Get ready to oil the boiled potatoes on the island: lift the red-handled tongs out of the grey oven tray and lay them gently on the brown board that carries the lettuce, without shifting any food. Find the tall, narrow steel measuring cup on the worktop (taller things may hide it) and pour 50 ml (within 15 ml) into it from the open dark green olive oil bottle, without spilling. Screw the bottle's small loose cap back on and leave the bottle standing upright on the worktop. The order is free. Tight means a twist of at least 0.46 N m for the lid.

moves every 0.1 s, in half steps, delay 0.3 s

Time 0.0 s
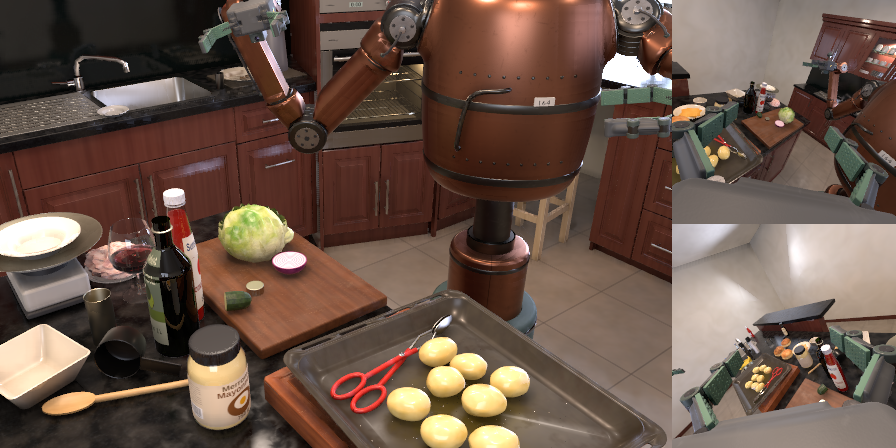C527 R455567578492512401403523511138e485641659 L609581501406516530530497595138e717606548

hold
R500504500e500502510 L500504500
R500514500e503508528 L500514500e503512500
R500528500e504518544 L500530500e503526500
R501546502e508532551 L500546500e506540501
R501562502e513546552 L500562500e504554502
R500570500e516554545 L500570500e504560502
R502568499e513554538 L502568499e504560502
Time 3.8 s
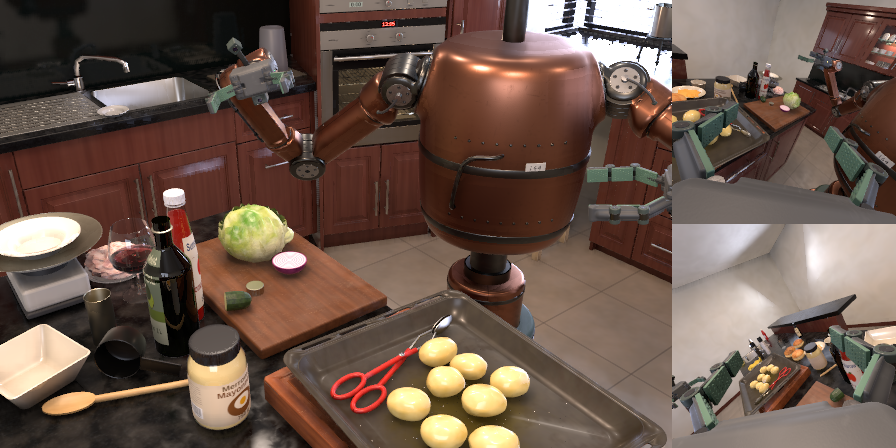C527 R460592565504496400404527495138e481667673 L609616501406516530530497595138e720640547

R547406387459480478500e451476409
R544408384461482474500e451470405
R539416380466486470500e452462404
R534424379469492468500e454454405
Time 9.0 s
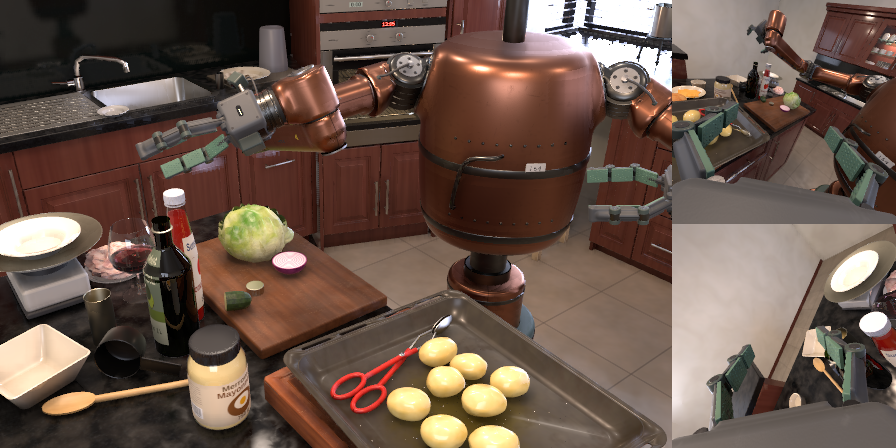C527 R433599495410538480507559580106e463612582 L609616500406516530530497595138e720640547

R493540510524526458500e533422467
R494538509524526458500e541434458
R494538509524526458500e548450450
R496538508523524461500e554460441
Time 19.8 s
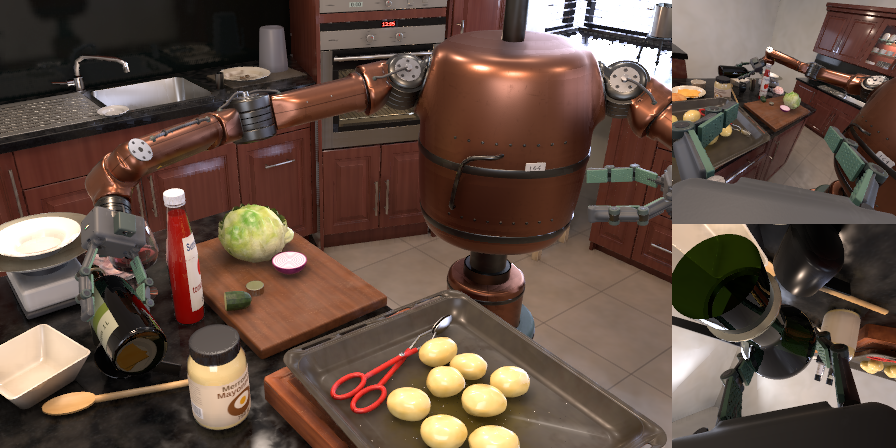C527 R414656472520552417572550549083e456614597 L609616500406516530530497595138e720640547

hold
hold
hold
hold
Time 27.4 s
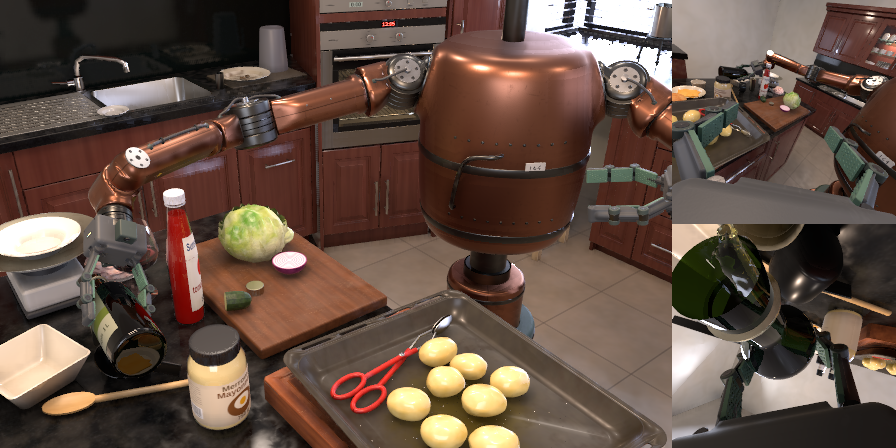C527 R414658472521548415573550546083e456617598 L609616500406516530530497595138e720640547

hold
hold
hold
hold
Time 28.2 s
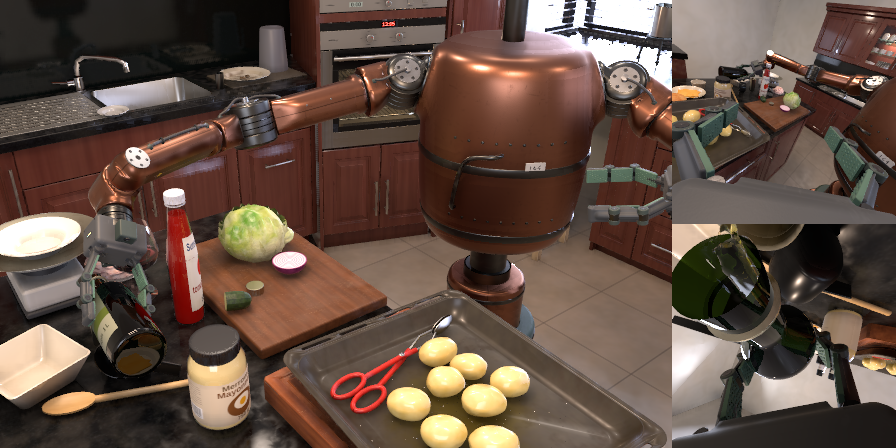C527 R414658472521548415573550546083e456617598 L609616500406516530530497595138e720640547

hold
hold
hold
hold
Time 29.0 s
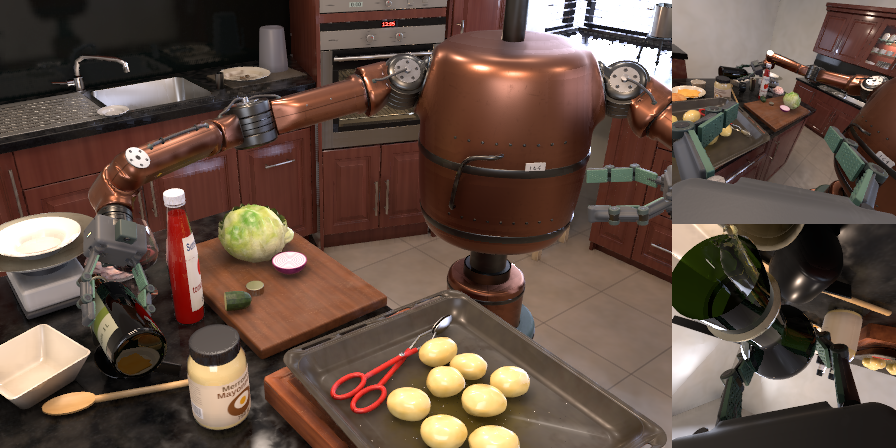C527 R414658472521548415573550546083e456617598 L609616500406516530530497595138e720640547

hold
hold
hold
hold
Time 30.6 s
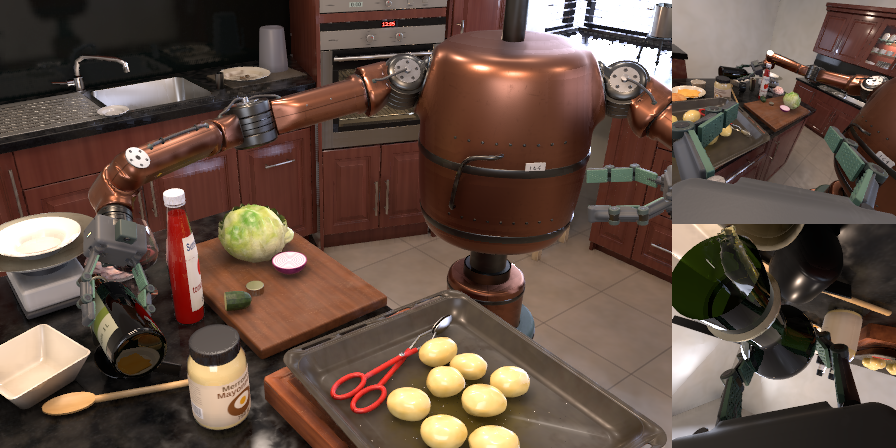C527 R414658472521548415573550546083e456617598 L609616500406516530530497595138e720640547

hold
hold
hold
hold
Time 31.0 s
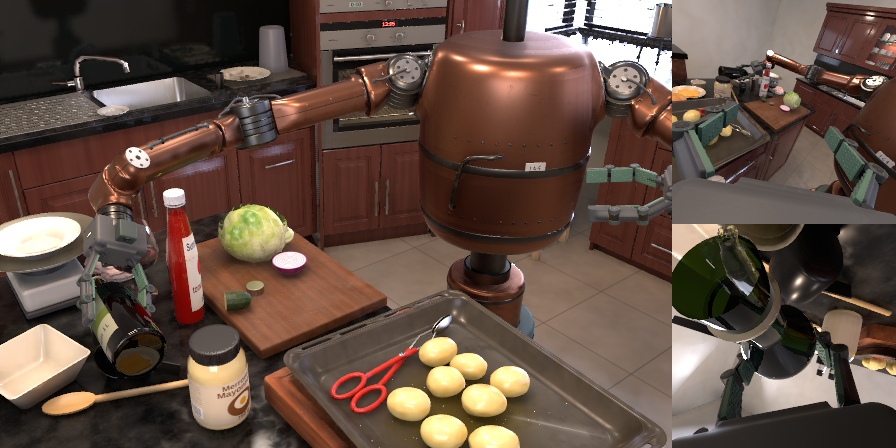C527 R414658472521548415573550546083e456617598 L609616500406516530530497595138e720640547

hold
hold
hold
hold
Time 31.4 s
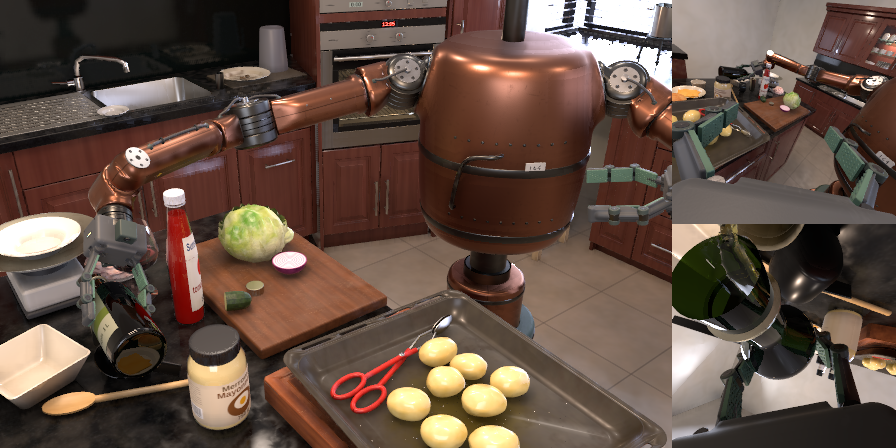C527 R414658472521548415573550546083e456617598 L609616500406516530530497595138e720640547

hold
hold
hold
hold
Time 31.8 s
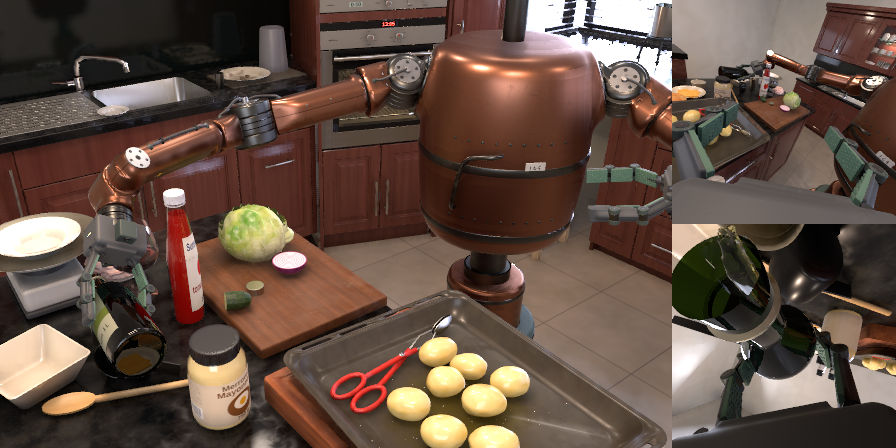C527 R414658472521548415573550546083e456617598 L609616500406516530530497595138e720640547

hold
hold
hold
hold
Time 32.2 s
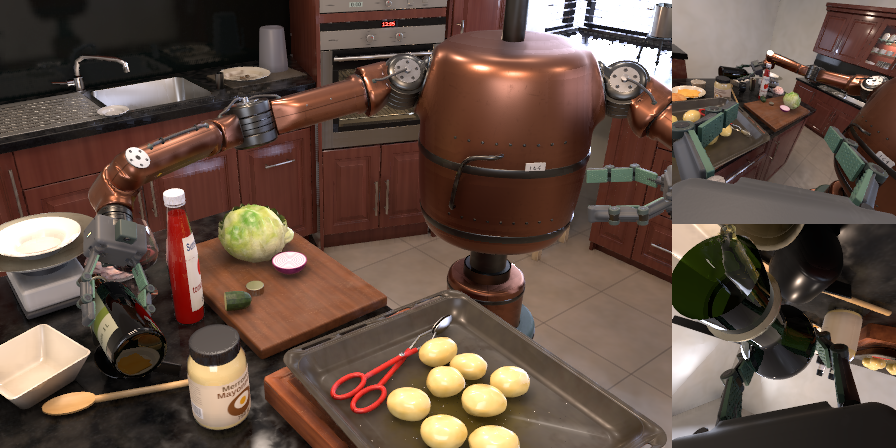C527 R414658472521548415573550546083e456617598 L609616500406516530530497595138e720640547

hold
hold
hold
hold
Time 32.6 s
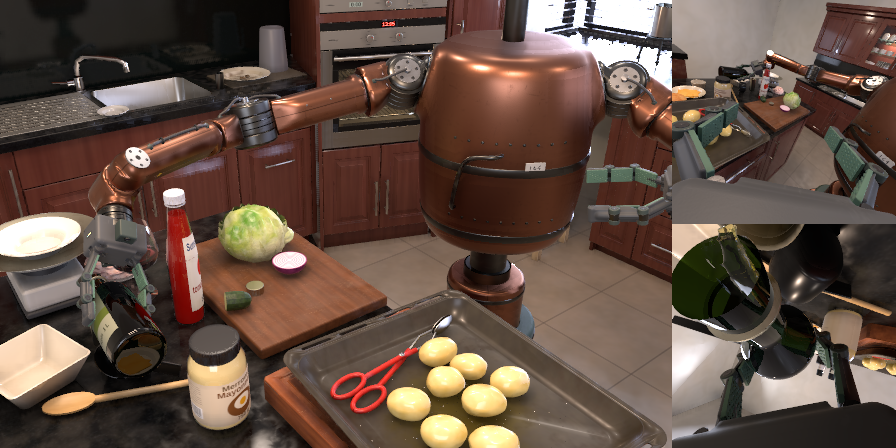C527 R414658472521548415573550546083e456617598 L609616500406516530530497595138e720640547

hold
hold
hold
hold
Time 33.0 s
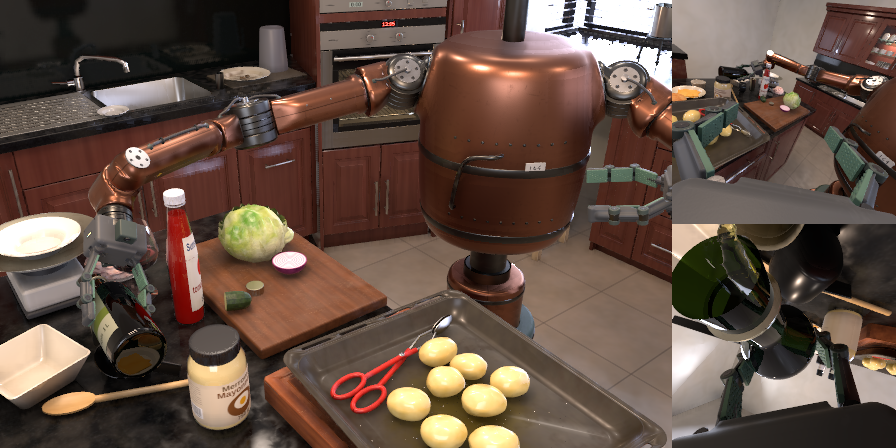C527 R414658472521548415573550546083e456617598 L609616500406516530530497595138e720640547

hold
hold
R501478502505500504500
R503460500511498509500
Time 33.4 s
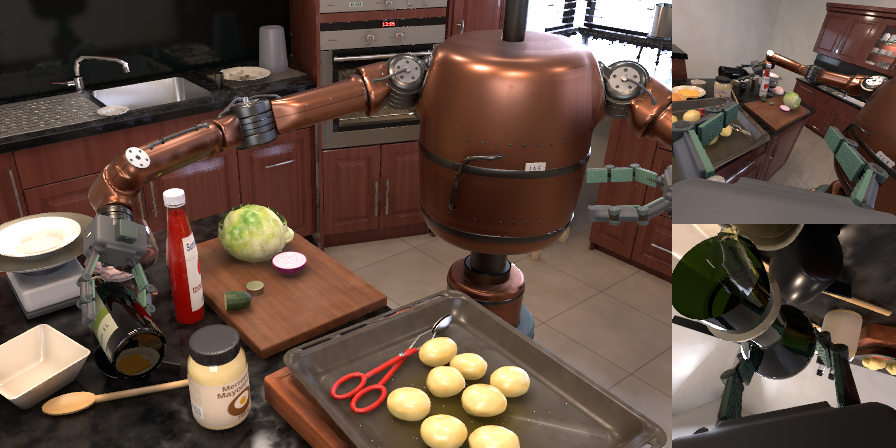C527 R414658472521548415573550546083e456617598 L609616500406516530530497595138e720640547

R504436499521498515500
R504426499526498518500e498430480
R506436501530498520500
R499454506534500523500
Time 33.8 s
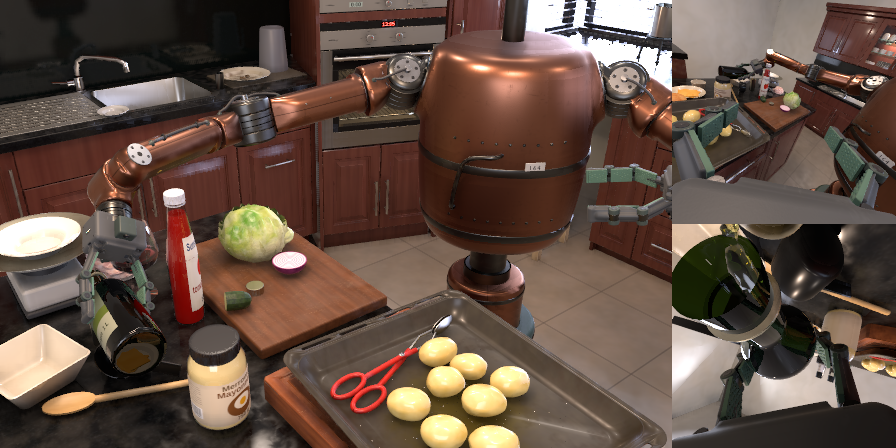C527 R413656472520551417572550548083e456616598 L608616500406516530530497595138e720640547

R497472507531500522500
R496482508527500520500
R497488507522500516500
R499492506515500511500
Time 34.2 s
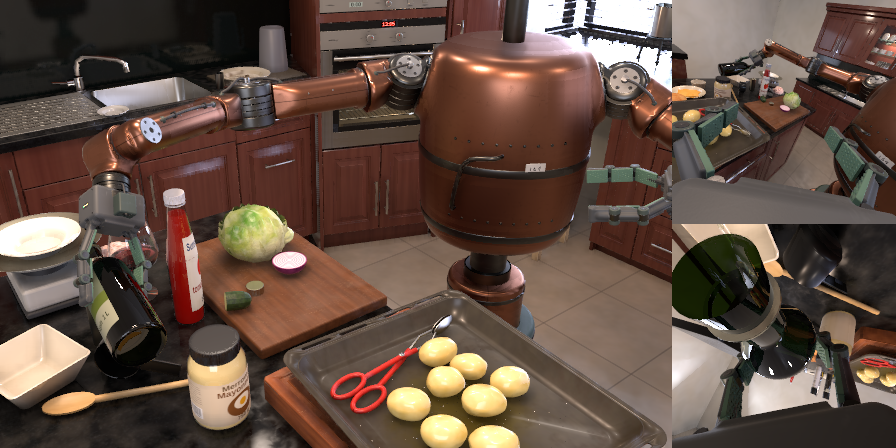C527 R414648472514567427566549557083e456606595 L609616500406516530530497595138e720640547

hold
hold
hold
R501492504
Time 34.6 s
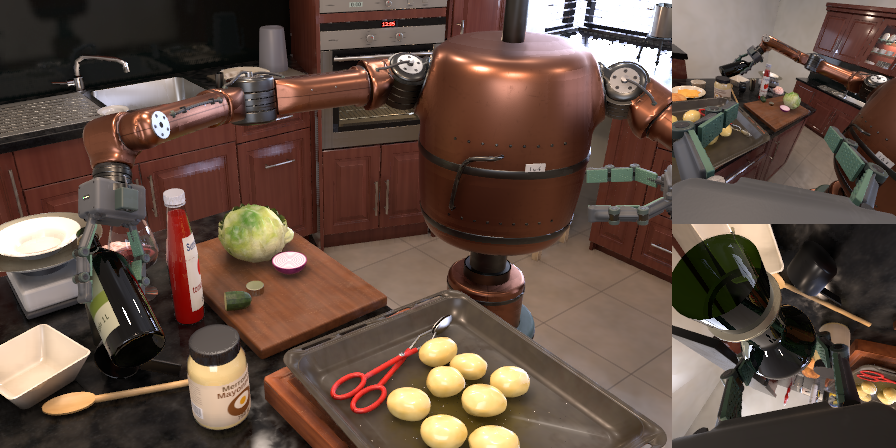C527 R413646473507577436561547564083e458601590 L609616500406516530530497595138e720640547

hold
hold
hold
R501494502
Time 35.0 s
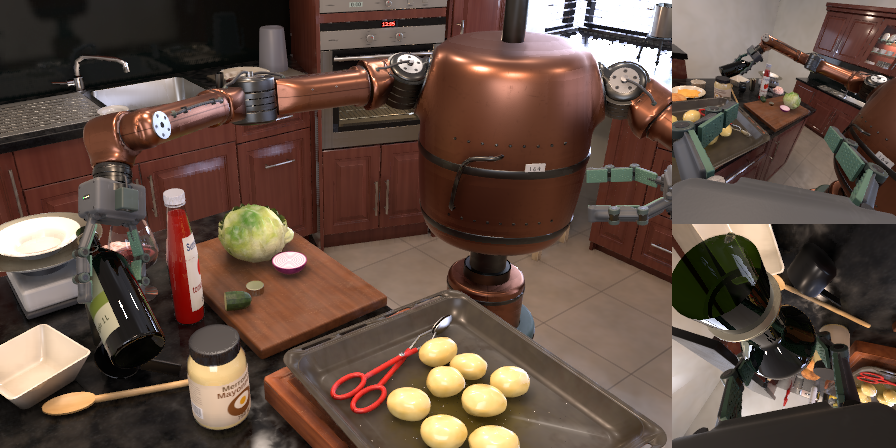C527 R413646473507577437561547564083e459601589 L609616500406516530530497595138e720640547

hold
R501494502500500500500
R509480509505500504500
R516460518511500509500
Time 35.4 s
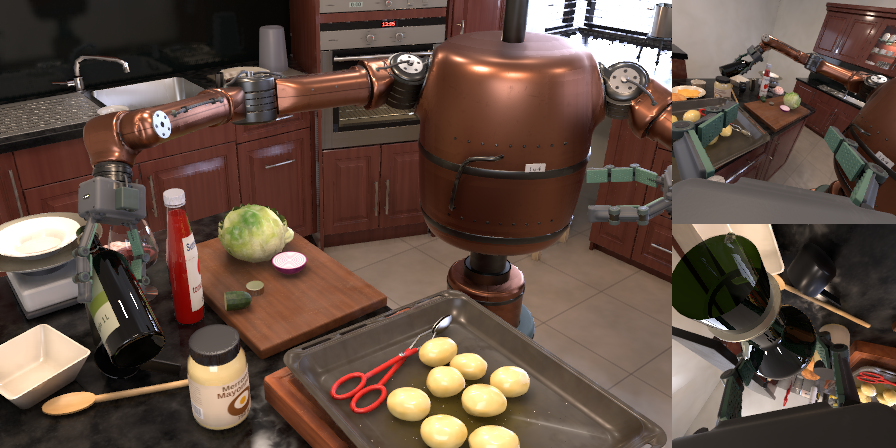C527 R413646473507577437561547564083e459601590 L609616500406516530530497595138e720640547

R528432532519498516500
R537406545525496521500
R546394553533496525500
R551388557536496529500
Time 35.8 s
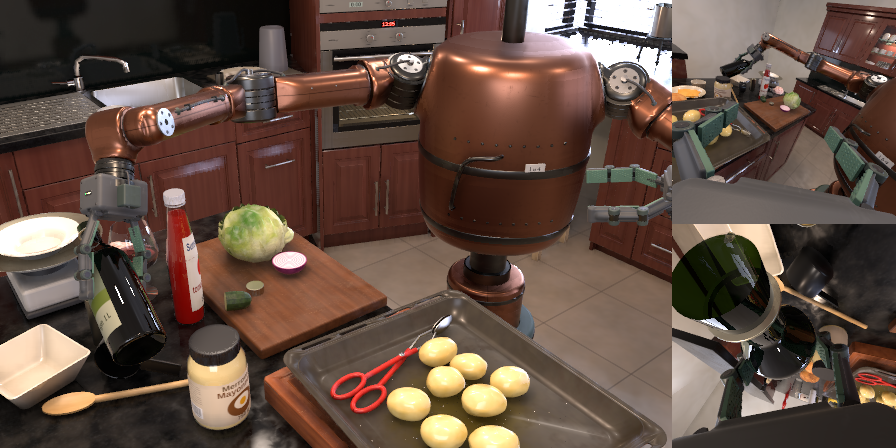C527 R414644474504580440560546566083e459600590 L608616500406516530530497595138e720640547

R555396559538496529500e508436501
R562410559538496529500e510444500
R572432559538496529500e509454496
R581456557538496529500e509468491
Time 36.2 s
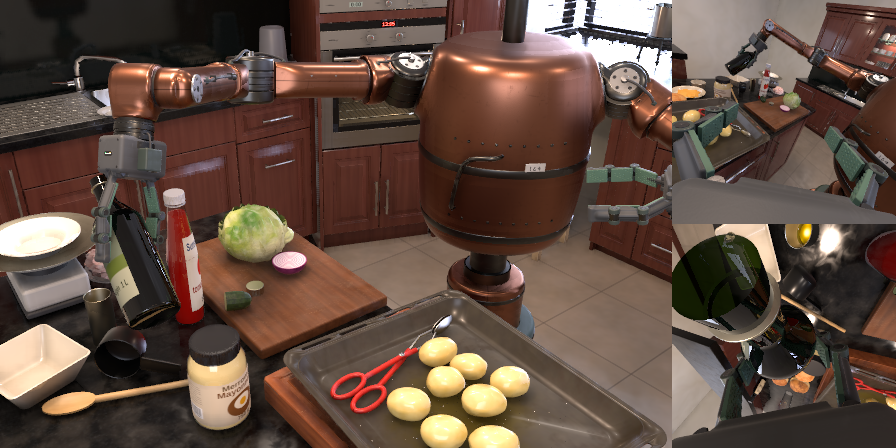C527 R421629481493589455552541575083e458591592 L609616500406516530530497595138e720640547

R593484554538494529500e508482487
R602506552541494529500e511486485
R611528551541494529500
R618544550541496529500
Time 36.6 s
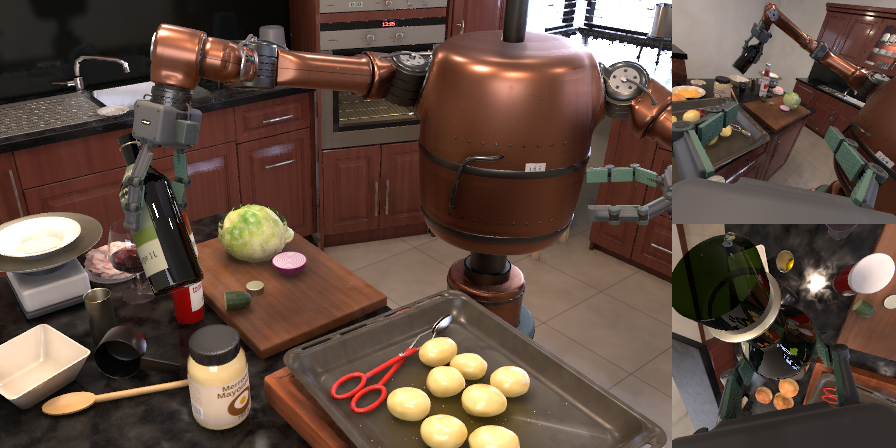C527 R431620490479594474545533583083e459584592 L609616500406516530530497595138e720640547

R622554550541496529500e522496459
R625558550541496529500e531484450
R623560547541496529500e542466442
R620562546540496528500e551454438
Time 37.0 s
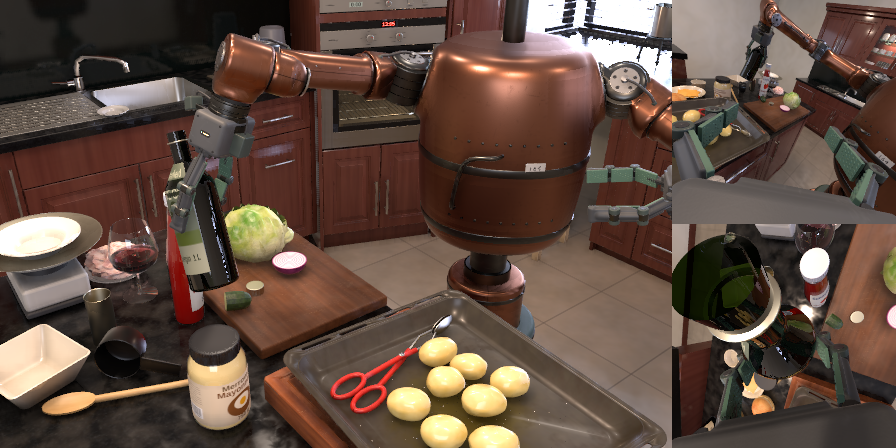C527 R448624497463593494538521590083e461582589 L609616500406516530530497595138e720640547

R601564540534496523500e553454440
R578568532526498518500e550460446
R548572525515498511500e539470459
R526578516509500506500e528490467
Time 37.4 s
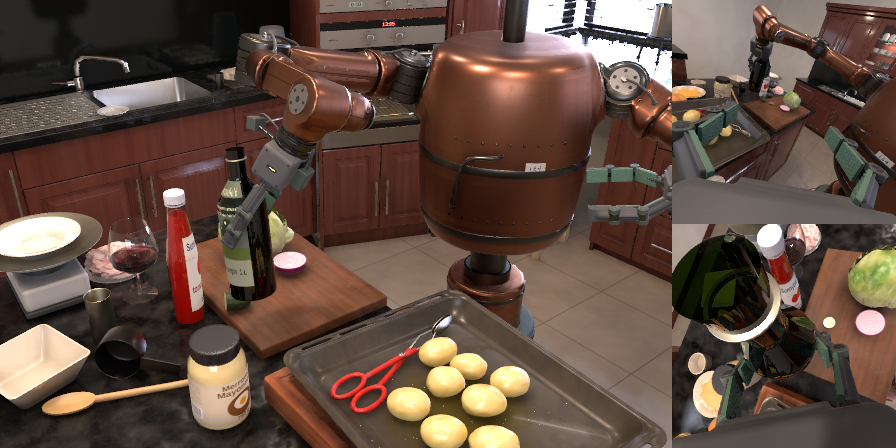C527 R466634504449585512533507594083e466579582 L609616500406516530530497595138e720640547

R511574509e515508477
R505564504e505522484
R504546502e503518488
hold
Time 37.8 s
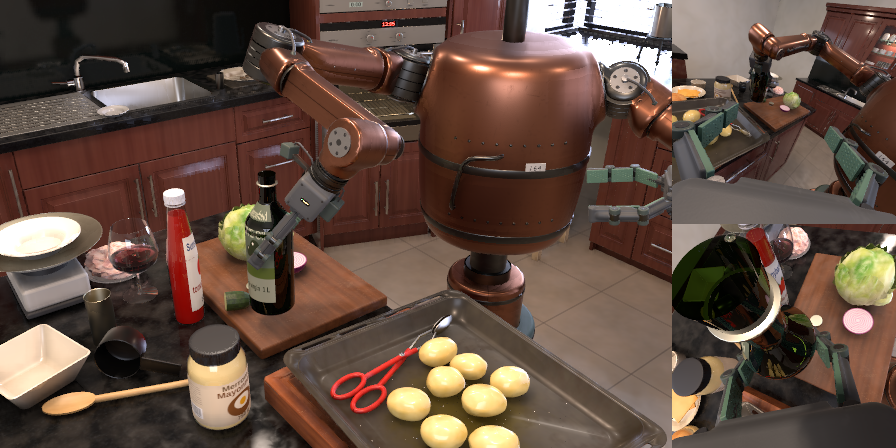C527 R474646508443580519532501595083e473574575 L609616500406516530530497595138e720640547

hold
hold
hold
hold
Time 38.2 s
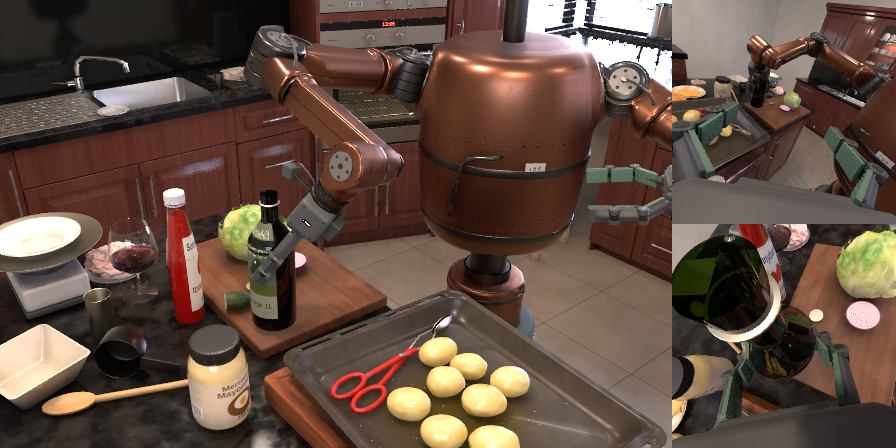C527 R474654508443580519532500595083e473577573 L609616500406516530530497595138e720640547

hold
R501494502501500502500
R500496503
hold
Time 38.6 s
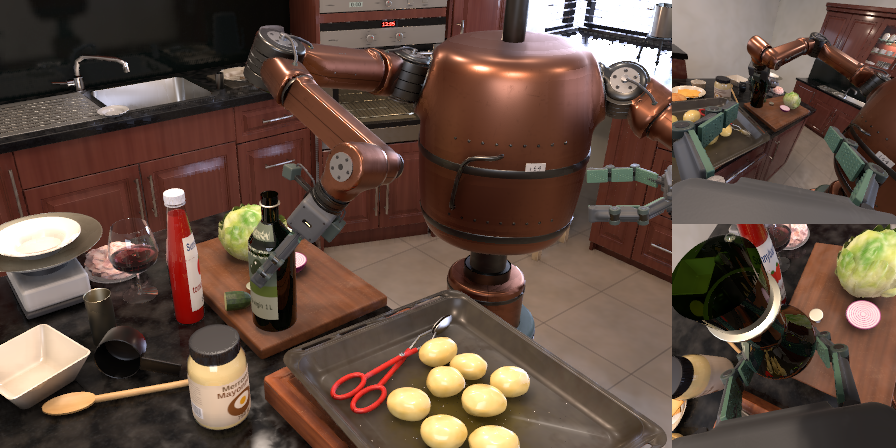C527 R474654508443580519532500595083e473577573 L609616500406516530530497595138e720640547

hold
hold
R501500502
R501504502
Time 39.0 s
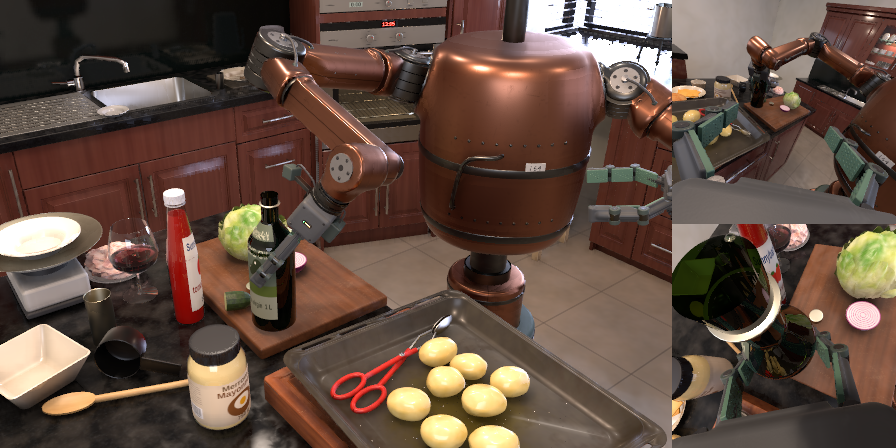C527 R474654508443580520532500595083e473577573 L609616500406516530530497595138e720640547

R500510500
R501512502
R503512500
R503494500
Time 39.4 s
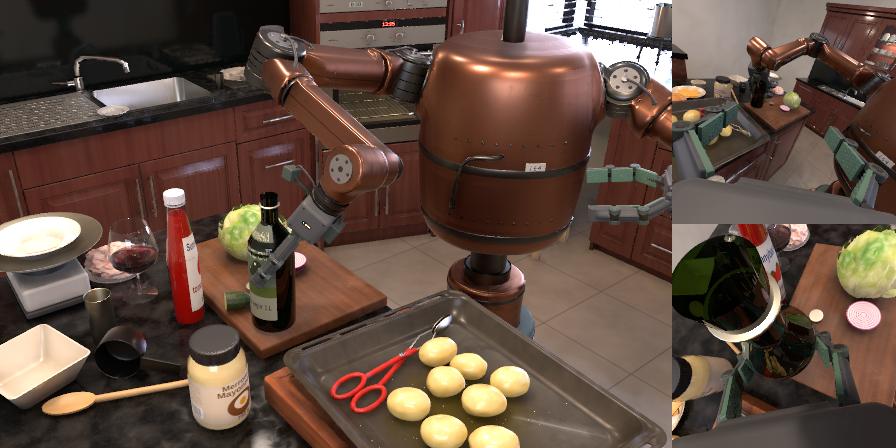C527 R474655508443580520532500595083e473577573 L609616500406516530530497595138e720640547

hold
hold
hold
hold
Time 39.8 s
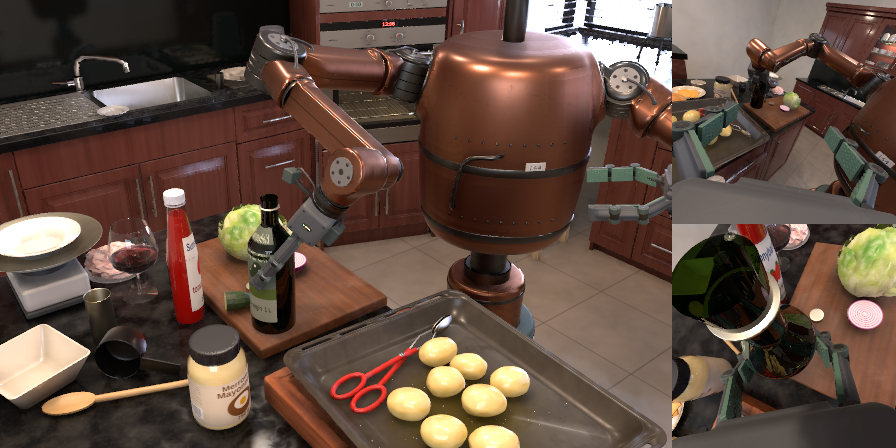C527 R474656508443579520533500595083e473578572 L609616501406516530530497595138e720640547

hold
R500498503500500500523
hold
R501500502
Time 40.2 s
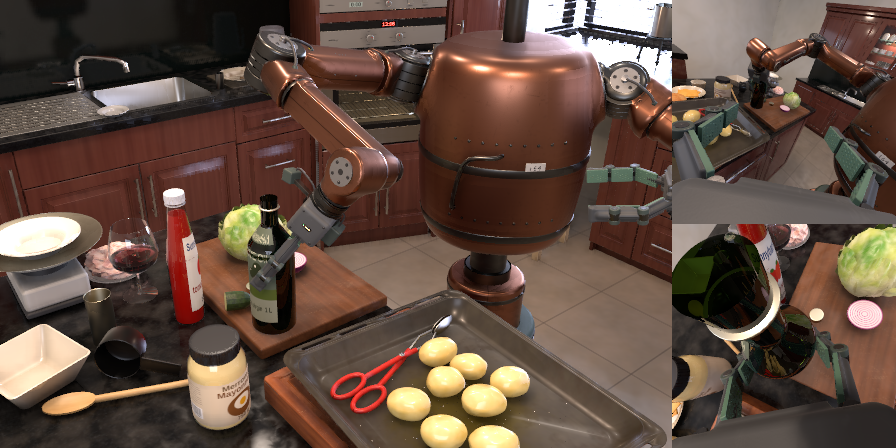C527 R474656508443580520532500595083e473578572 L609616500406516530530497595138e720640547

hold
hold
hold
hold
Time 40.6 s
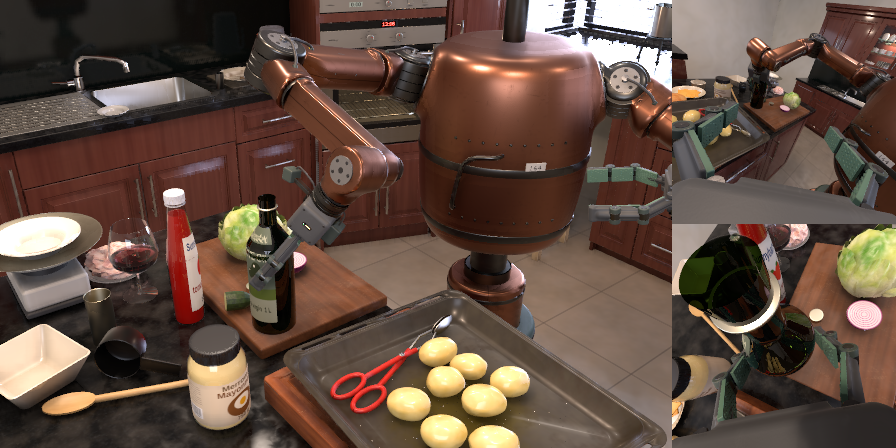C527 R474655508443580520532500595101e473578572 L609616501406516530530497595138e720640547

R509482499
R521460495
R538426487e526450491
R554400483500500500460e547418486 L500500500500500500472
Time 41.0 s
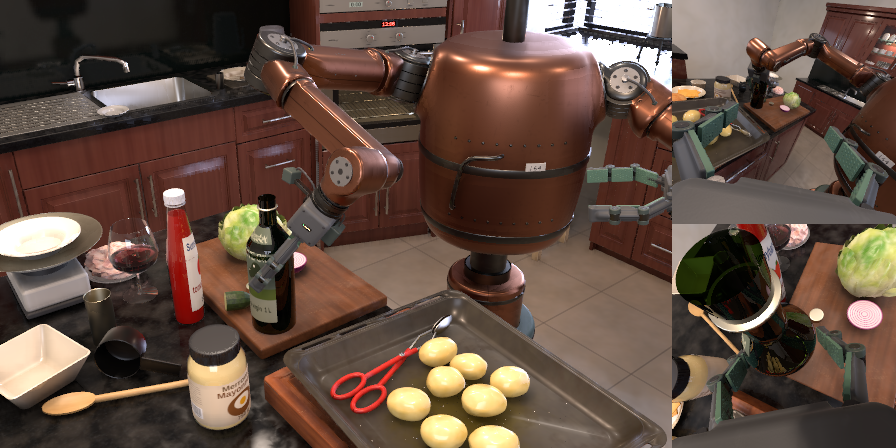C527 R474656508443580520532500595106e473578572 L609616501406516530530497595138e720640547

R566388489500492497460e548402495 L482502503499500498500
R577392504503484490460e535408511 L458508503499498496500
R573422526504472485460e515418534 L419516504497498492500
R563456543506464478465e490440551 L386522506497496490500
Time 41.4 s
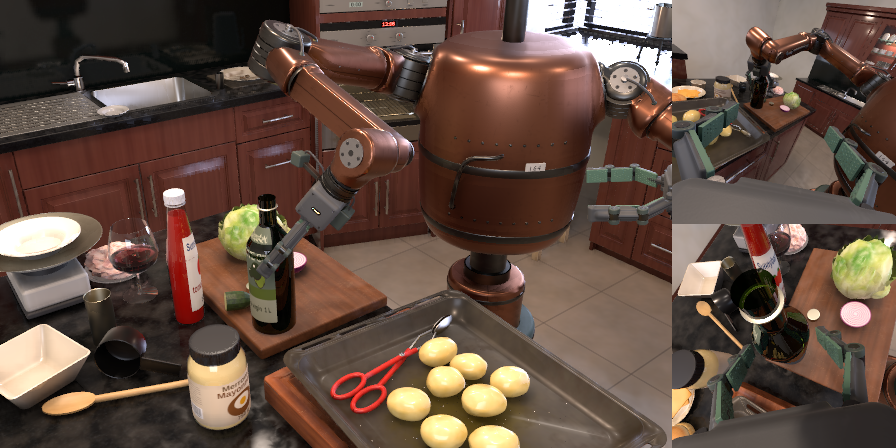C527 R481643506443580519532500595099e478569571 L608616500406516530530497595132e720640547

R554486557507458475500e470464561 L363526508496494488500
R549502561508456474500e458484565 L353530508496494488500
R550508562507454473500e455492567 L348530509495494486500
R549510564507454473500 L348530509493494487500
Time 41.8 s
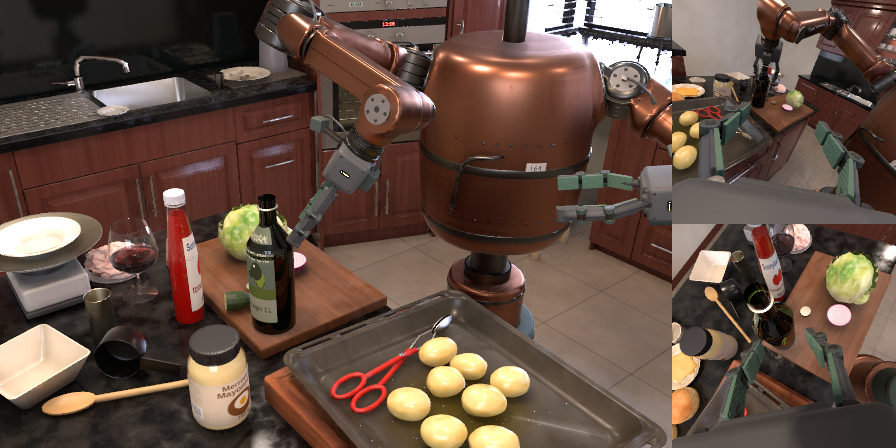C527 R490634510447584513518496598069e480559574 L597618501406519529529497596110e716640544

R542512561509454471500 L345530508495492486500
R531516559510454473500 L345530508495492486500
R513524555510454473500 L345530508495492486500
R496532552508454474500 L345530508495492486500
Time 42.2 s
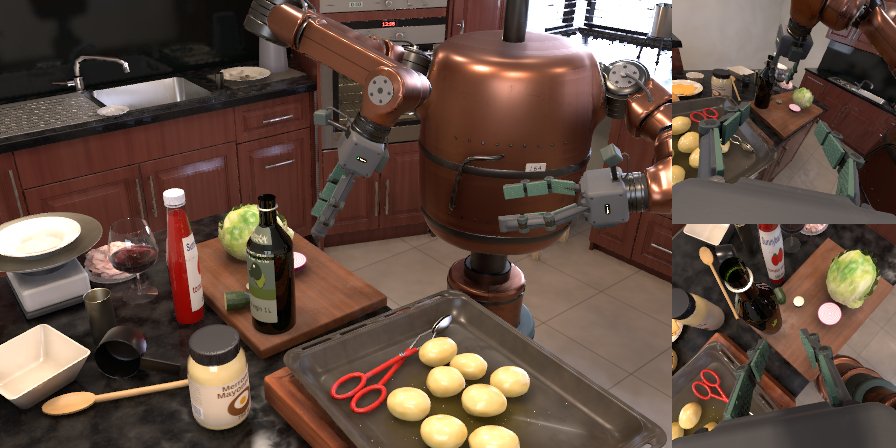C527 R498635519457590504493492599056e474557584 L574623502407526526527497596110e704638536

R472542547507454473500 L347532507495492486500
R451550541507454473500 L345532508495492486500
R424562535507454473500 L346532506493492487500
R401570527508454474500 L344532507493492487500
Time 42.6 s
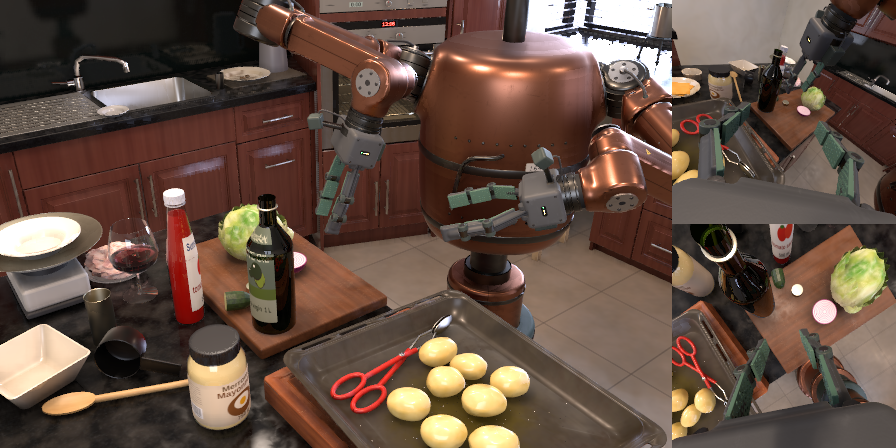C527 R500639527469595500467490594056e466559595 L551628503409534523523497597110e688635528

R383576523507456475500 L346532506493492487500
R372578518505458476500 L347532507495492486500
R374576517505462479500 L351532506495492486500
R380572515504464482500 L360530508495492486500
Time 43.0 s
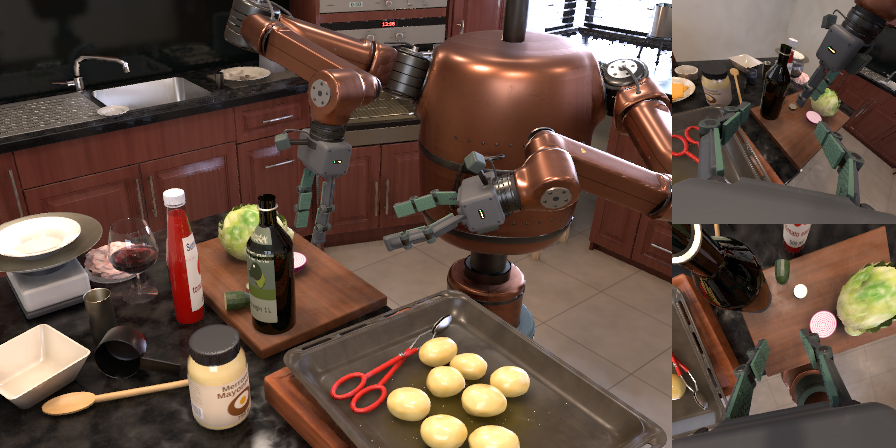C527 R489648532483599498444492583056e458566610 L527633504411540519520498598110e669631524

R398562512504470485500 L380524505495492489500
R420548509502476489500 L408518503e409470514
R447530506500484493500 L442512502496496495500e441478511
L470506500
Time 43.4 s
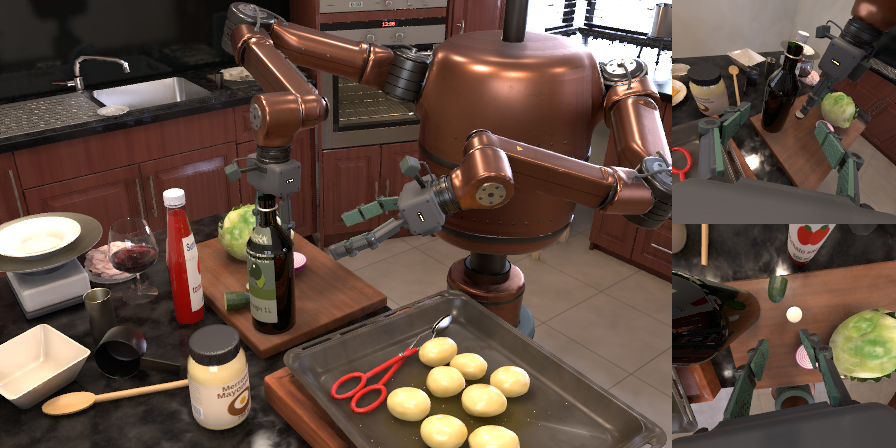C527 R470660535495600499428497569056e454571620 L505638505413547516518499598110e647626523

R491504501500496500500 L490502500499498498500
hold
hold
hold
